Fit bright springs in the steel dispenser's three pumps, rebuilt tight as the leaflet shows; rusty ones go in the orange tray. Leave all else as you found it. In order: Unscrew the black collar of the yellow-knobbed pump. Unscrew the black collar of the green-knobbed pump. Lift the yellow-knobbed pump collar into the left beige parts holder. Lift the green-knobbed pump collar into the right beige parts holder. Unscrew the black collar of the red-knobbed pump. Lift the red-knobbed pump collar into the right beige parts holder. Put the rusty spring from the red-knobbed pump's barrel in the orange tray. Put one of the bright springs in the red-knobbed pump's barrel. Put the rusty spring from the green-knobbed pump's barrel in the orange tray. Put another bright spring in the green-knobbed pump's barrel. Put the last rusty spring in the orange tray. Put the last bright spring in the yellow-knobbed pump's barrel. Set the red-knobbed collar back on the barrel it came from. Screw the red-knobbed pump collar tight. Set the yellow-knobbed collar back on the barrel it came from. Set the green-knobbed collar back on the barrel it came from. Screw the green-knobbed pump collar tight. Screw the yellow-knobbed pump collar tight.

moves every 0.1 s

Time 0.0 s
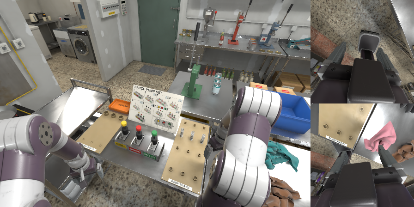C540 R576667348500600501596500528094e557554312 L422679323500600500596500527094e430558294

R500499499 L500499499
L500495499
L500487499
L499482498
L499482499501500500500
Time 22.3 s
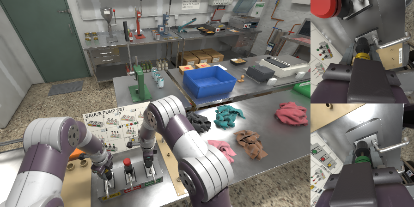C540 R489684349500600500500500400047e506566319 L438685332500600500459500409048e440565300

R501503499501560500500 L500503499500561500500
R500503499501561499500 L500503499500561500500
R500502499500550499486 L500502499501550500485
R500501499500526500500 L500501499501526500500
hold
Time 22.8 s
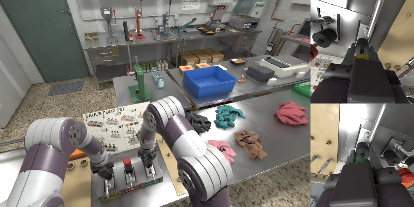C540 R489685349500600500430500429040e506568320 L438687332500600500406500465041e440567301

R501500500501501500500
R501500500500489500500 L501500500500489501500
R501500500500465501490 L501500500500466500500
R501500499500447501500 L501500500500447500500
R500500499500440501500 L501500500500439500500
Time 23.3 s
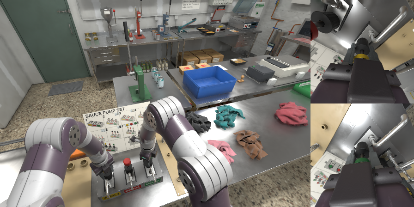C540 R489685349500600500476500403040e506568320 L437687332500600500437500423041e440567301

R500500499500439501500 L501500500500438500500
R500500499499439501500 L501500500500438499500
R501500499499439500500 L501500500500438499500
R501500499499439500500 L501500500500438499500
R501500499499439501500 L501500500500438499500
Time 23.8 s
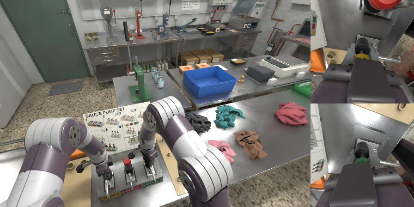C540 R489685349500600501576500435040e506567320 L437686332499600501541501409041e440567301

R501500499498439500500 L502500500500438499500
R501500499499439500500 L502500500500438499500
R501500499499439500500 L501500501500438499500
R501500499499439500500 L501500501500438499500
R501500499499439499500 L501500501501438499500
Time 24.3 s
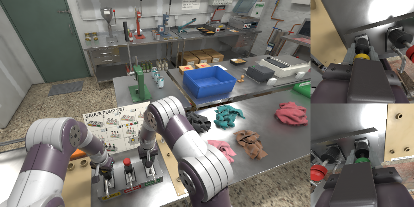C540 R489685349499600501592500539040e506567320 L437686332499600499600501497041e440567301

R502500499499439499500 L501500501501438499500
R502500499499439499500 L501500501501438499500
R502500499499439499500 L501500501501438499500
R502500499499439499500 L501500501501438499500
R502500499499439500500 L501500501502438499500
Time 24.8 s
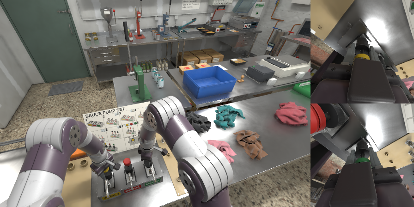C540 R489685349500600500506500600040e506567320 L438686332500600499547501588041e440567301

R502500499499439500500 L501500501502439500500
R502500499500439499500 L501500501502438500500
R502500499500439499500 L500500501502438500500
R502500499500439500500 L500500501502438500500
R502500499500439499500 L500499500502438500500
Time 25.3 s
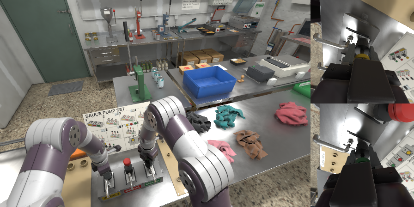C540 R489684349499600500413499550040e506567319 L438686332500600499443501582041e440567301

R501500500500439499500 L500499500502438500500
R501500500499439499500 L500500500501438500500
R501500500499450500500 L501500500501450500500
R501500500500473500500 L501500500501474501500
L501500500500492501500
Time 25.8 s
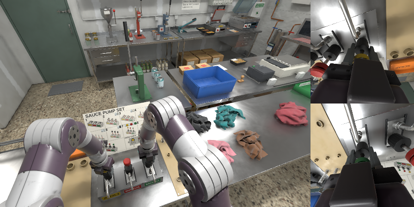C540 R489684349500600500404500473040e506567320 L437686332500600500401500516041e440566300

L501500500500499500500
R501500500500500499500
hold
hold
R501500500500500500510 L501500500500501500510
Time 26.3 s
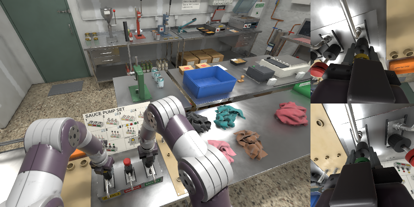C540 R489684349500600500404500473040e506567320 L437686332500600500401500516041e440566300

R501500500500500500507 L501500500500500500506
hold
hold
R500498498500511499500 L500498498500512500500
R500497498500535499500 L500496498500535500500
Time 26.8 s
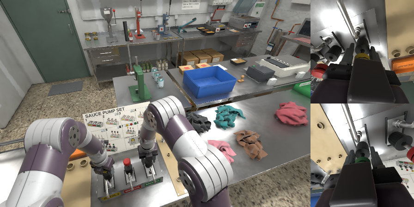C540 R489684348500600500401500485047e506567319 L438686332500600500404500528047e440566300

R500496499501553500500 L500495499500553500500
R501495499501560500500 L500495499501560501500
R501496499500561499500 L500496499501561501500
R500497499500561499500 L501498499500561500500
R500499499500561499500 L501499499499561500500
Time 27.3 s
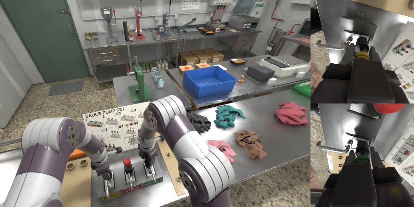C540 R489683349500600500440500580047e506566319 L438684332500600500480500598047e440565299

R500499499501561500500 L500500499500561500500
R501500499501561500500 L500499499500561500500
R501499499500561500500 L500499499500561501500
R500499499500561500500 L500499499500561501500
R500499499500561499500 L500500499500561500500
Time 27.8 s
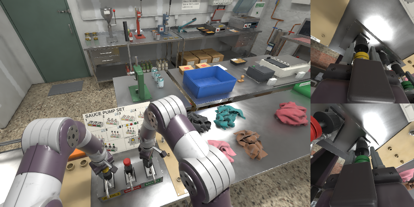C540 R489683349500600500546500589047e507566318 L437684332500600500579500561047e440565299

R500500499500561499500 L500499499500561500500
R500499499500561500500 L500499499500560501500
R500499499501561500500 L501499499500561501500
R501499499501561500500 L501500499500561501500
R501500499500561500500 L500499499500561500500
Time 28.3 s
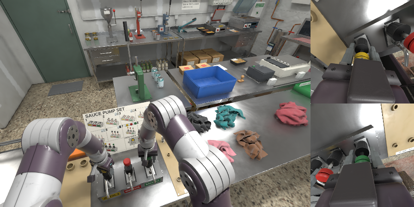C540 R489683349500600500600500499047e507566318 L438684332500600501590500457047e440565299

R500499499500561500500 L500499499500561500500
R500499499500561500500 L500499499500561501500
R500499499501561500500 L500500499500561501500
R501499499501561499500 L501499499500561501500
R500499499500560499500 L501499499500561500500
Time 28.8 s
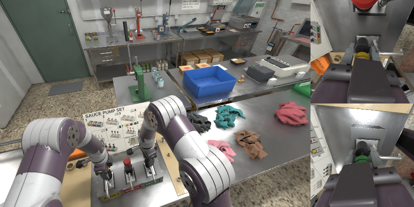C540 R489683348501600500543500410047e507566318 L438684332500600500501500400047e440565299

R500500499500560500500 L500500499500561500500
R500502499501561500500 L500502499500560500500
R500503499501561500500 L500503499500560501500
R500503499501561500500 L500503499501561501500
R501502499500550500486 L500502499501550500486
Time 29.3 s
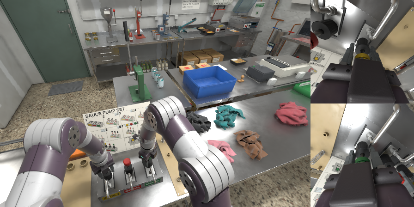C540 R489684348500600500440500420047e506567319 L437686332500600500412500453047e440566300

R501501499500527500500 L500501499500527500500
hold
L501500500
R501500500500488500500 L501500500500488500500
R501500500500465500500 L501500500500465500500
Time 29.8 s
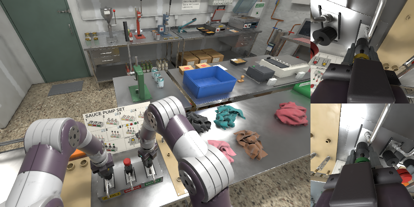C540 R489684349500600500438500421040e507567319 L438686332500600500411500455041e440566300

R501500500500446500490 L501500500500446500500
R500500500500439500500 L501500500500438500500
R500500499500438501500 L501500500500437499500
R500500499499438501500 L501500500500438499500
R501500499499438500500 L501500500500438499500
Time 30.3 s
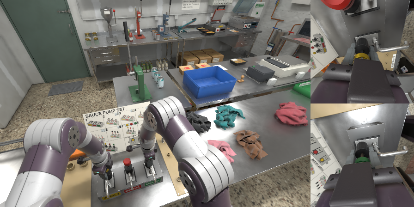C540 R489684349500600500542500409040e506567319 L437686332500600500499500400041e440566300

R501500499499438500500 L501499500500437499500
R501500499499438500500 L501499500500437499500
R501500499499438500500 L501500500500437499500
R501500499499438500500 L501500501500437499500
R501500499499438500500 L501500501500437499500
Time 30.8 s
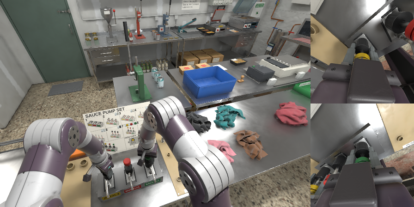C540 R489684349500600500600500499040e506567319 L437686332500600500590500456041e440566300

R502500499499438500500 L501500501501437499500
R502500499499439500500 L501500501501438499500
R502500499500439500500 L501500501501438499500
R501500499500438499500 L501500501501437499500
R501500499500438499500 L501500501501437499500
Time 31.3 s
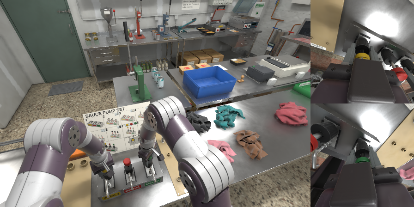C540 R489684349500600501544499590040e506567319 L437686332499600500578501562041e440566300

R501500499499438500500 L501500501501437499500
R502500499499438500500 L501500501501437499500
R502500499499438500500 L501500501501438499500
R502500499500438500500 L501500501501438500500
R501500499500439500500 L501500500501437500500
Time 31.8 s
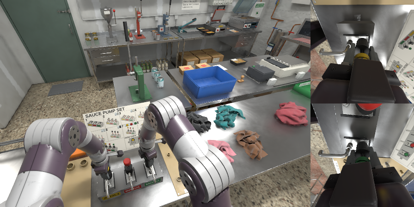C540 R489684349499600500438500579040e507567319 L438686332500600499478501598041e440566300

R501499499500443500500 L501499500501441500500
R501499500500451500500 L500498500501451500500
R501497500500459500500 L500497500501459500500
R501496499500464500500 L501495500501464500500
R501494499500467500500 L501494500501467500500
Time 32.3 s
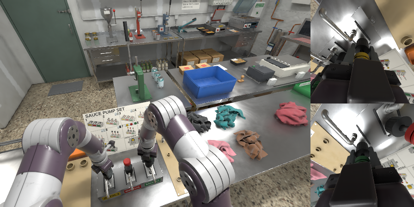C540 R489683348500600500400500510040e507566319 L438684332500600500414500551041e440565299

R501493500500470500500 L501493500501470500500
R501492500500474500500 L500493500501474500500
R500492499500480500500 L501492500500480500500
R500493499501487500500 L501492499500488500500
L501495499500495500500
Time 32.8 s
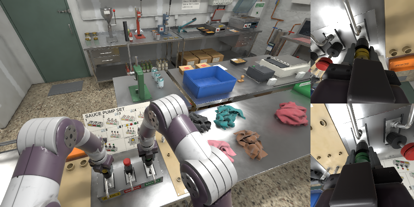C540 R489680348500600500404500473040e507564317 L438681332500600500401500517041e440563297

R501498499500499500500
hold
hold
R500492499500500500505 L500491499500500500504
R500483499 L500483498
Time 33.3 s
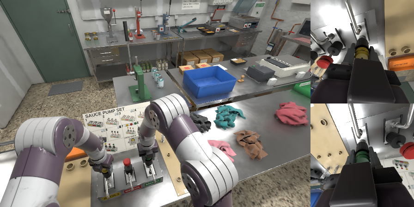C540 R489678348500600500404500473040e508563316 L438679332500600500401500516041e440562296

R500478499 L500478498
R501476499500502500500 L500477498500502500500
R505473501500512500500 L495473497500511500500
R511472502500525500500 L488472495500523500500
R518481503500538500500 L481481492500537501500
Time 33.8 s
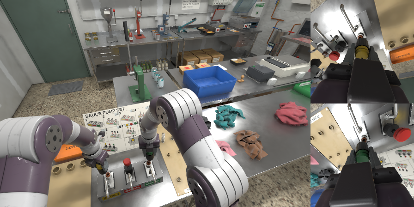C540 R492665349500600501400500497040e512555311 L434666331500600501408500538041e439554289

R522492504500548499500 L476493490500548501500
R524499505500552499500 L474500490500552501500
R524501505500553499500 L474501490499553501500
R524501504500553499500 L474501489499553501500
R525501504500553499500 L474501488500553501500
